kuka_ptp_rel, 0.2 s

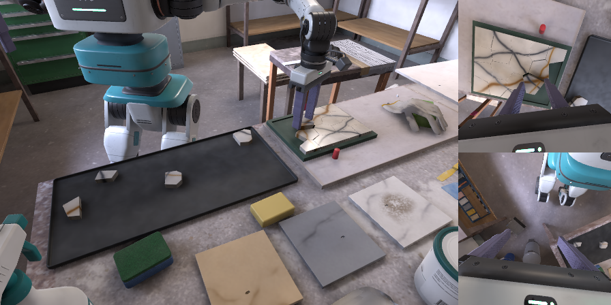R joints 132 49 -97 120 -54 98 -109, 321 -188 291, 0 0 -100, 0 100 0, 128. L joints 88 128 -96 111 -91 83 41, 156 601 59, 0 0 -100, 84 -54 0, 53. Torso joints 303. Camera 870 540 508, -75 -17 -64, -21 98 -2

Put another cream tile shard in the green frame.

L: PTP_REL {A1 -0.05, A2 -0.16, A3 -0.84, A4 -0.13, A5 -0.28, A6 -0.84, A7 0.05}
L: GRIP(49.0)
